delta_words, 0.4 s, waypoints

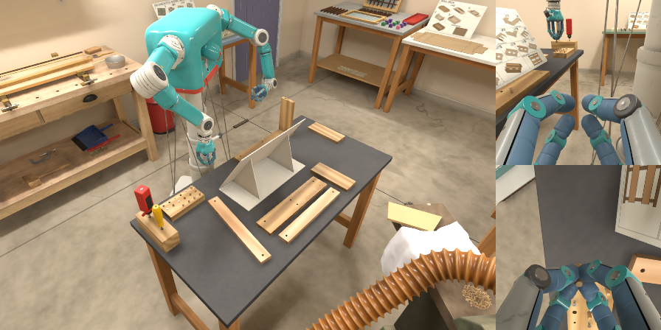R -178 902 1073, 0 100 0, 2 0 -100, 2, tips 0 -7 122, 8 0 122, 0 8 123, -8 0 123. L 44 906 1693, -50 -1 -87, -62 -70 36, 14, tips 0 14 123, 14 0 123, 0 -14 123, -13 0 123. Base. Camera 1033, 0 65 76, 100 -1 0

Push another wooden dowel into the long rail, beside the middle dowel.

R right 106 up 8 away 102 tipaway 1 close 2t500512492i483500489m500482488r519500488 L right 0 open 1t500500500i500500500m500499500r500500501 B500500500
